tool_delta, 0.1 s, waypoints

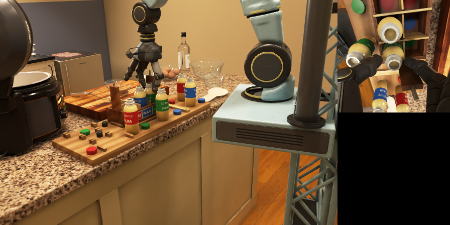R -94 314 1188, -3 100 3, -65 -5 76, 44, tips 0 -35 176, 30 122 159, 0 33 178, -30 122 159. Camera 470, -2 34 94, 100 5 0

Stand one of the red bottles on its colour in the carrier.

R486507422t500500500i500502498m500500500r500503497
